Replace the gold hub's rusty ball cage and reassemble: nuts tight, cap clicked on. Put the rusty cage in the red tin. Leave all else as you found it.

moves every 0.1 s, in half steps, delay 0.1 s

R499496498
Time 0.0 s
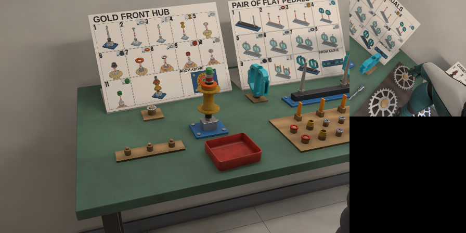C530 R684563500500600500461500592096t515488623i521606624m504606625r487607622l472604602e708534401

R499490498
R496480497e500484500
R496468497e500472500
R499468498e497470499
R499484498
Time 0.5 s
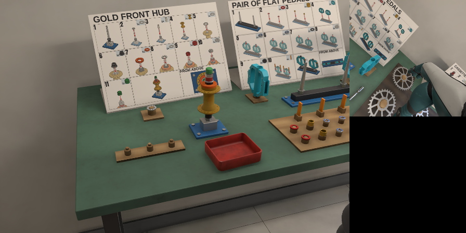C530 R684559500500600500461500592096t515488623i521606624m504606625r487607622l472604602e708531402

hold
hold
hold
hold
hold
B500503505
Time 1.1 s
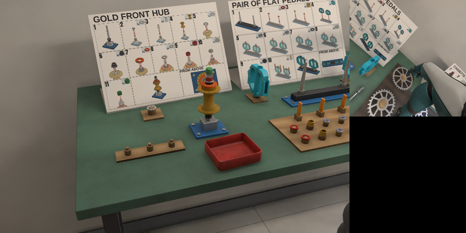C530 R684558500500600500461500592096t515488623i521606624m504606625r487607622l472604602e707530402

B499510515
B498519528
B496527540
B495534550
B494540560
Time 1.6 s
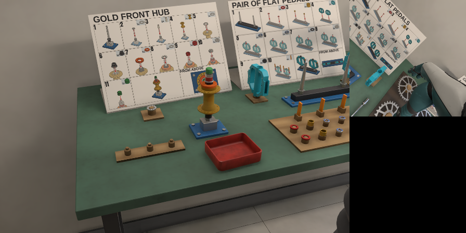C530 R665558502500600500454500589096t515488623i521606624m504606625r487607622l472604602e696530405

B493545567
B492548572
B492550575
B492551577
B492550575
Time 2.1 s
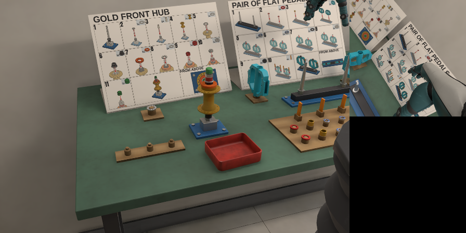C530 R601558496500600500433500574096t515488623i521606624m504606625r487607622l472604602e655530411

B492547570
B493544565
B495538557
R504498498 B496531548
B496524537
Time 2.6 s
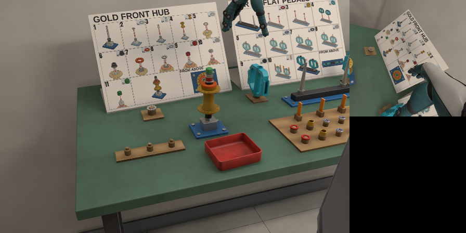C530 R544558476500600500417500556096t515488623i521606624m504606625r487607622l472604602e614529406

B498516525
B499508512
hold
hold
hold
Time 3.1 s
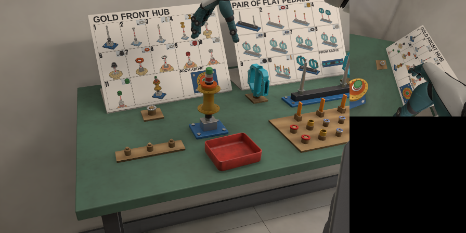C530 R522558464500600500412500548096t515488623i521606624m504606625r487607622l472604602e601530402

hold
hold
hold
Ri499500500m500490500r500497501
R502498499i497500500m500466493r500476499l501488505
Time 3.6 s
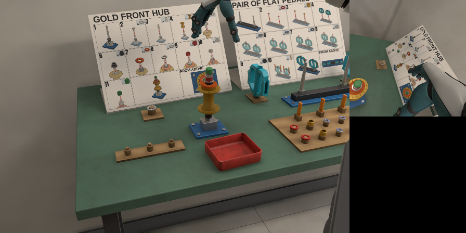C530 R522558464500600500412500548096t515488623i521606624m504606625r487607622l472604602e602530402

Ri495500500m501445471r501442481l504457504
Ri495500500m502451457r502440455l507437480
Rm502473462r503462450l506450456
Rm501492480r501489468l503478458
Rm500498493r501499489l500498477
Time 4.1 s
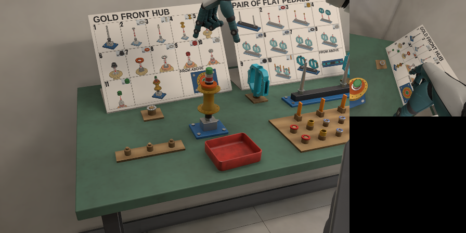C530 R522558464500600500412500548072t515488623i515605624m506545585r489540581l478540585e602530402

Rm500500495l500501492
Rt500501501i500498501m500500496r500501495
R497496490t500512502i500483502l501501498
R494494476500502500500t500512501
R491490453500508500500t500513501i500487500
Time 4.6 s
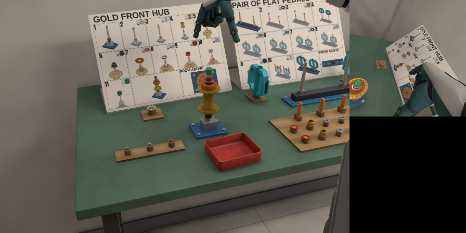C530 R522558464500600500412500548067t515490624i515600625m506543575r490540567l479538560e602530402

R487486426500514500500i500491499
R483484405500518500500i500489500
R481482393500522500500t500503498i500488500
R480492400500522500500t500508499i500488500
R482506417500522500500t500510500i500493500
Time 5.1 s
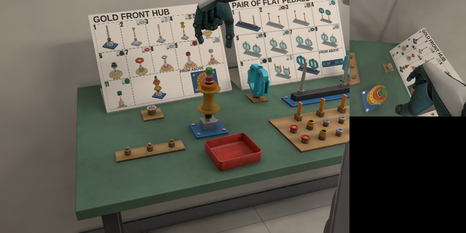C530 R518555444500600500419500559042t515504625i515578626m506543575r490540566l479539560e610528400

R487516444497516499500t500511500i500495500
R492522471497508499500t500511500i500496500
R495520491499504498500t500510500
R498510496t500500499
Rt501511498i502486497m500500498r500500498l500500498
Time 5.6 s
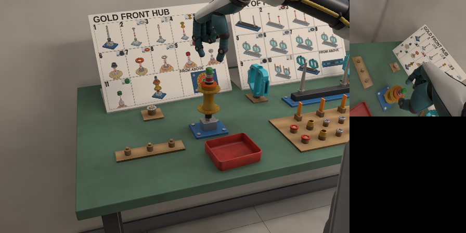C530 R516559431500600500427500569023t515518624i515570625m506543575r490540566l479539560e604543392

Rt500504500i500499500m500500499r501500500l500500499
Rr500500501
Rt500505499i500499499r500500501
Rt499500500i499503500m500500501l500500501
hold
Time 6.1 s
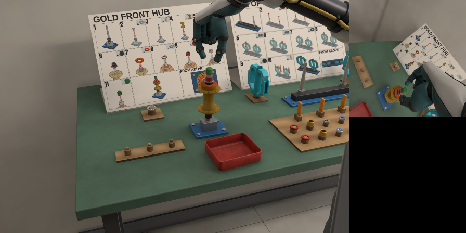C530 R516560431500600500428500569013t516526624i516565625m506543574r490540566l479539559e603544392

hold
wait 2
R498496496
R495494496
hold
hold
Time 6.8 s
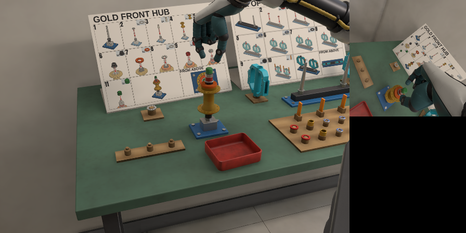C530 R515559431500600500428501569015t515526624i515568625m506543574r490540566l479539560e603545392

hold
R506508504
R515518508501500502500
R518522509
R514522506
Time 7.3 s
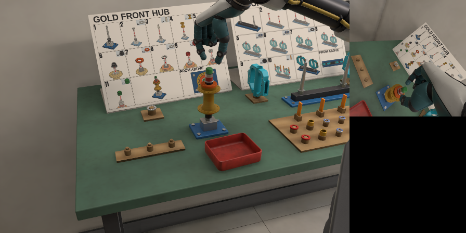C530 R516561431500600500428500569015t515526624i515568625m506543574r490540566l479539560e607542393

R509520504
R504516503
R501512502
R500510500
hold
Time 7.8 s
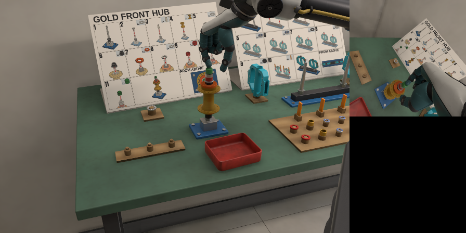C530 R520566433499600500428500569015t515526624i515568625m506543574r490540566l479539560e613538393

Ri500501501
R499508498
hold
Ri499502501
hold
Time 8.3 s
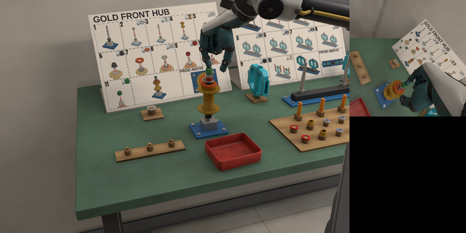C530 R519566434498600501428498569015t515526624i515567625m506543574r490540566l479539560e613538393

R498502501
R496496505
R485496514i500503500
R474502520
R477514512i500500499
R490522503502500499500i500499500
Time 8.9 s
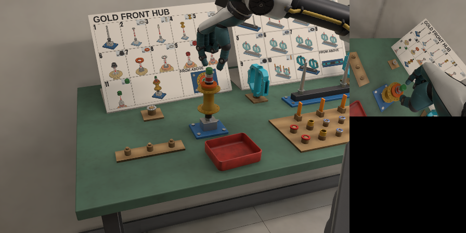C530 R517567437499600500428500569016t515526624i515569626m506543574r490540566l479539560e606543391

R499514498
hold
R501498497
hold
Rt500505501i500493500
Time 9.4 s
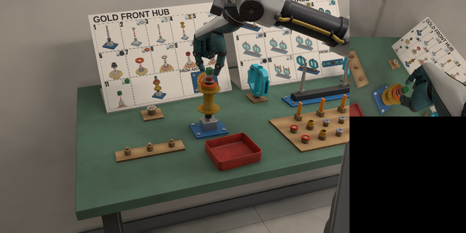C530 R516570437500600500428500569016t515526624i515569626m506543574r490540566l479539560e604548389

Rt500505500
Rt501510498i501488497m500500499r500500499l500500499
Rt500504500i500494500m500501500r499500500l501500500
Rt500503500i500498500r499500500
Rt501510497i502489496m500500499r500500499l500500499
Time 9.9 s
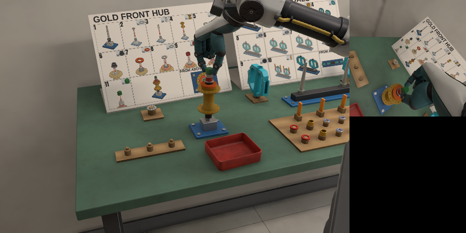C530 R516570437500600500428500569005t515532624i516560625m506543574r490540566l479539559e604548389

Rt503524490i505476488m500500497r501500497l500500497
Rt504533483i507467481
Rt504532484i507468482m500500497r500500497l501501497
R500488496t504533484i507468483m500500497r500500497
R500484496m500500497l501501498
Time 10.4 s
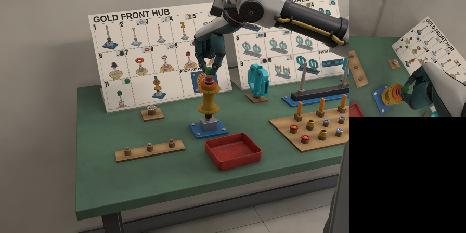C530 R516571437500600500428500569002t516534623i516558624m506544572r491540563l479539557e604548389

R498480496m500500497r500500497l500500498
R499482498
R499482498i507467482m500500497r500500497l500500498
R496482497
R481478489
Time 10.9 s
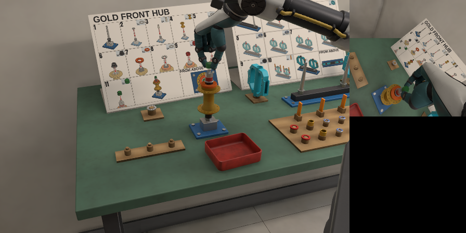C530 R516567437500600500428500569002t516534623i516558625m506544567r491540559l479540553e604545391

R465476480500498500500m500500497r499501499l500501499
R442488467500496500500
R425504460500496500500
R412514451500496500500m500501499r500501499l500501499
R396516443502494499500
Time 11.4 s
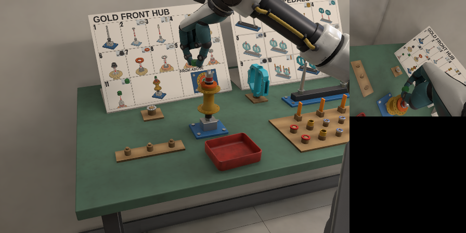C530 R505564431499600500426499568002t515534623i516558625m507544563r490541557l478541552e584557382

R387520437502492499500
R386524435502490499500r500502499
R392536439500490500500
R407558447500492500500
R429584458500492500500
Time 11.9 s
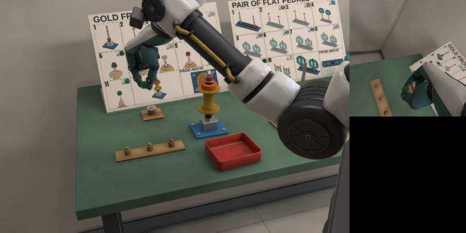C530 R475571416500600500421500562003t515534623i516558625m507545563r490543556l478542551e548562358

R458604475503492501500
R483604489501494502500
R498578496
R504546500501500502500
R504520498
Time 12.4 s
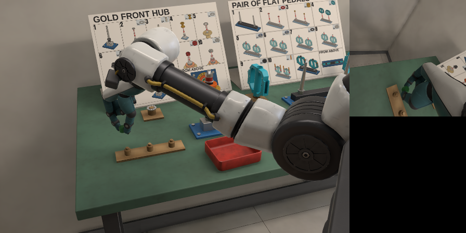C530 R464596410500600500418501557003t515534623i516558625m507545563r490543556l478542551e546564349

hold
hold
hold
R502496499
hold
R504496500
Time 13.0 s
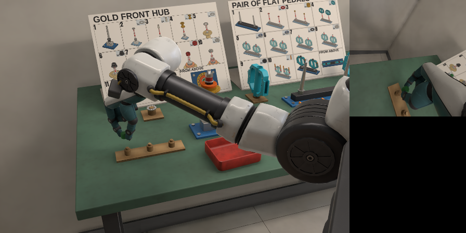C530 R465598410500600500418500557003t515534623i516558625m507545563r490543556l478542551e547564349

hold
hold
hold
R501510497
R501526497
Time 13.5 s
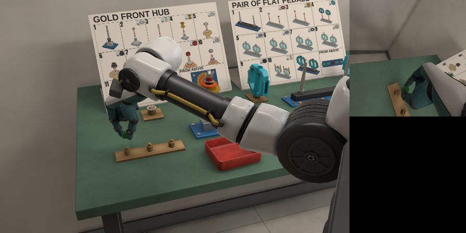C530 R465599410500600500418500557003t515534623i516558625m507545563r490543556l478542551e547564349

R501532497
R502526499
R502522499
R501516497
hold
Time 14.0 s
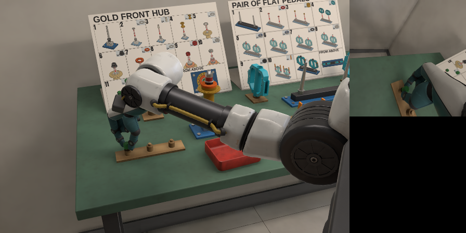C530 R465607410500600500418500557003t515534623i516558625m507545563r490543556l478542551e548565349

R500498496
hold
R501498497
Rt503525490i505474488
Rt501509497i502491497
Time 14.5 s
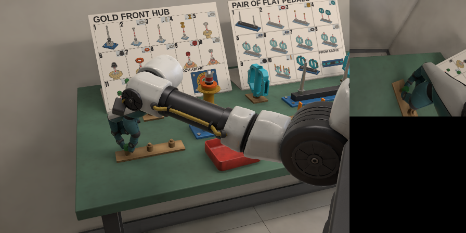C530 R465607410500600500418500557003t515534623i516558625m507545563r490543556l478542551e548565348

Rt500499500i500501500
Rt500497500i499503500
R501494497t500496500i499505500
R501480497t500493500i499507500m500498503r500498504l501498502
R501460497m500499504l500499503
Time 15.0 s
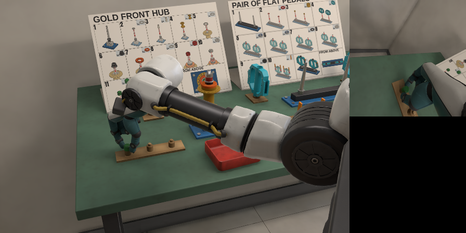C530 R465607410500600500418500557009t515530623i515563625m507545563r490543556l478542551e548565348

R499436498500506500500t500497501m500500506r500498507l501498506
R499418498500516500500m500500504r500500504l500499504
R499396498500526500500m500498505r500500504
R504382498500534500500m500498504l500500502
R510374502500544500500m500500505r500500502
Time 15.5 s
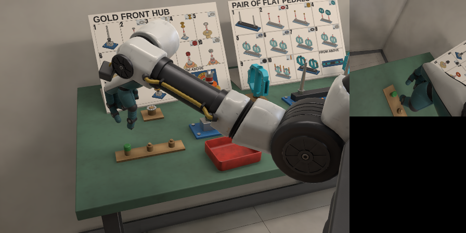C530 R465590410500600500424500565015t515526624i515568625m507543570r490541563l478540557e544563348

R525382510499552498500m500500502r500500502l500500502
R549402524499560498500m499501501
R573426537501564497500m499501501r500499501
R594456548501562497500
R607480555500556500500
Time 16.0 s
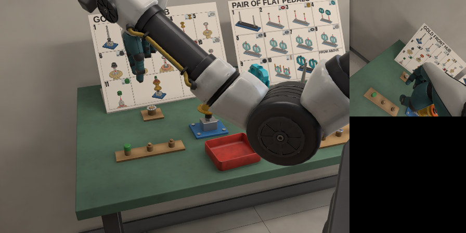C530 R477562417500600500470500595015t515526624i515568625m506543574r490540566l478539559e536557350

R612494557500552500500
R612496557501548497500
R607496555501542497500
R600500550499536498500
R577512537499528498500
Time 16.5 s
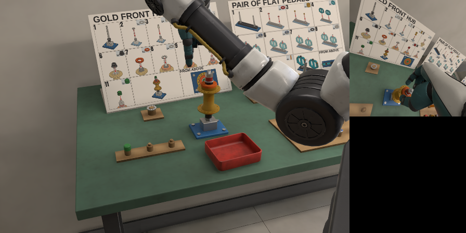C530 R507561432500600500514500599015t515526624i515568625m506543574r490540566l478540559e551560365

R550526524500520500500
R525540510502514499500
R507544501501510497500
R498538496
R498526496500502500500
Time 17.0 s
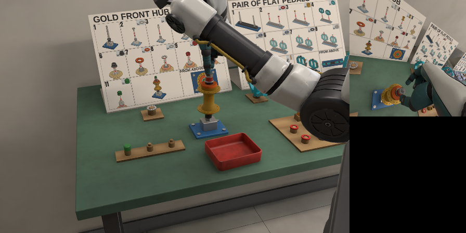C530 R516570437500600500529500596015t515526624i515568625m506543574r490540566l478540559e563562370

R501512497
hold
hold
hold
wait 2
R498496496
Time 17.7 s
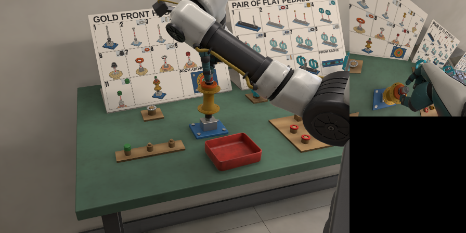C530 R516573437500600500530500595015t515526624i515568625m506543574r490540566l478540559e564563369

hold
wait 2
Rt500505500i501490501
R503496496
Rt500505500i500494500
Rt500505500i500497499
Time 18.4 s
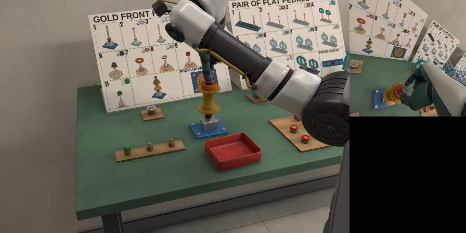C530 R516573437500600500530500595008t515529624i516562626m506544574r490540566l478540559e563563369

R501496497500494500500t500502500i500496499
R500496496500488500500t501508497i502487496m500500499r500500499l501500500
R501496497501478502500t502517494i504478492m500500497r500500497l501500498
R501496497500462500500t502521492i504475490
R501496497500432500500t502521492i504475490m500500497r500500497l501500497
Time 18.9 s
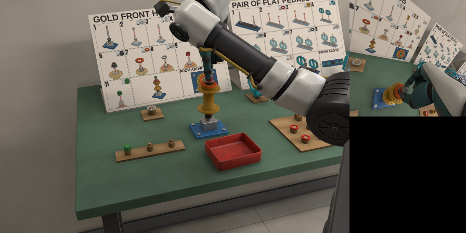C530 R516573437500600500524500597005t515533624i516560626m506544574r490540565l479540559e566563369

R499496498501404502500i502476490m500500497r500500497
R499496498501392502500t504520493i500479491m501500497r500500497l500500498
R501496497500392500500t504516495i502483493m501500497r500500497l500500498
R500496496498396501500t502514496i503485495m500500497r500500497l500500498
R500496496498396501500t500511497i502488496m500500497l500501498
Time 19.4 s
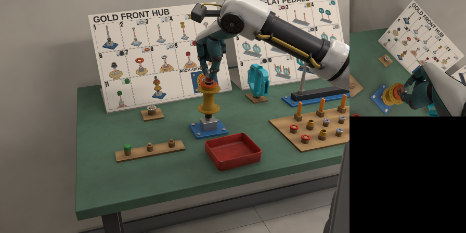C530 R516573438501600501442500581004t516532624i516558626m507544569r490540560l479540555e596555383

R500496496498404501500t499509497i501488496m500500497r500501498l500501498
R500496496498416501500t499507498i501489496m500500497l500501498
R499498498498420501500t499506498
R500498500498418501500t500507498i502488496m500501498r499501499l500501499
R502496499498418501500t501511497i503485495
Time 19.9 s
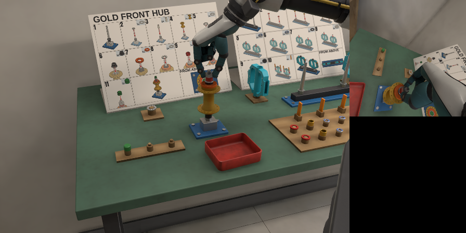C530 R516573437501600500400501508005t516532624i516559626m507544564r491541558l479541552e608535397

R502498499500414500500t501517494i503480492r499501499
R502498499500406500500t501518494i503479492r500502499
R502496499500404500500t501517494
R499496498499422498500t500516495
R501496497499448498500t500515495i504479492
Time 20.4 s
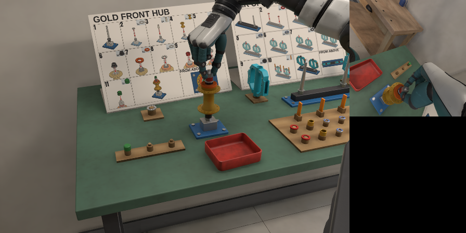C530 R516573437499600500421499439004t516533624i515559626m507545563r490542556l478542551e584539398

R501496497499474498500t499515495i504481492
Rt498514495i503483493
Rt498513496i502483494
Rt500515495i502482493
Rt500511497i502487496
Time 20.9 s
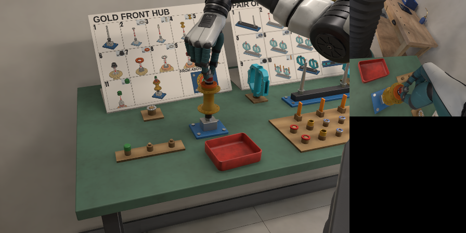C530 R516573437499600499445499417005t516532624i516559626m507545563r490543556l478542551e574538398

R502496499t500502499i501497499
R502496499502500499500t500498500i500501500
Rt500496500i500503500
Rt500493500i500508499m500500501r500500501l500500501
Ri500508499m500498504r500499502l501498503
Rt500498500m500497506r500498506l501497504
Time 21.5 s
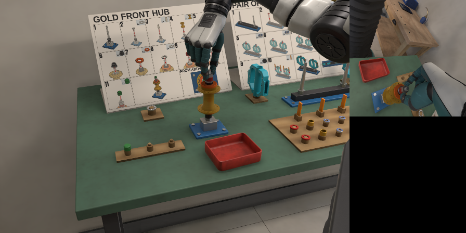C530 R516573437500600500445500416011t515528624i516563626m507545563r490543556l478542551e574538398

Ri500501500m500498508r500499504l500499503
R501498497500514500500m500500506l501498503
R502498499500556500500m499501505r500500502l500500502
R504496498500592500500i499499500m500500502
R506494495500600500500m500501502r500500502l500500502
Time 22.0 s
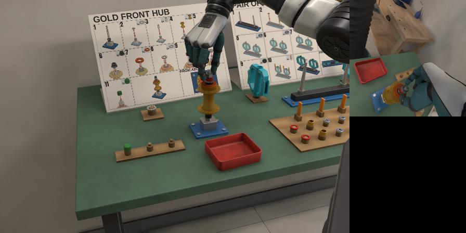C530 R515573438500600500431500428014t515526624i516568625m507543573r490541562l479538556e581539398

R504494494501594502500r500500502
R499496494501588502500r500500502
R495496496499584503500l500500501
R495496496499580503500r500499501
R496498497501582502500r500499501l500501501
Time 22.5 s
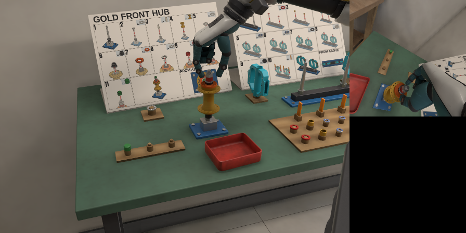C530 R517573437501600500400501497015t515526624i515568625m507544574r490541565l479538558e608534397

R498498496501584502500
R498498496500590500500r500500501
R499498498500596500500
R499498498502604499500
R498498496501608497500
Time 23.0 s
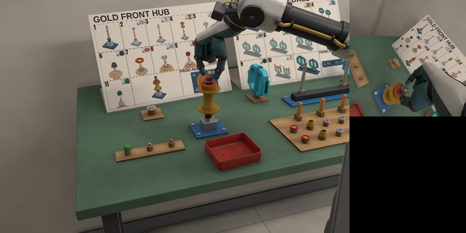C530 R516573437499600500435499576015t515526624i515568625m507544574r490540566l478539560e602551386

R497500495498610496500
R497500495498610496500
R497498495498606496500
R497498495499586498500
R499498494499562498500
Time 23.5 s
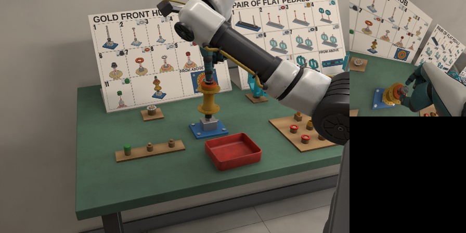C530 R516573437499600500529500596015t515526624i515568625m507544574r490540566l478539560e565563369

R500496496499534498500
hold
hold
hold
hold
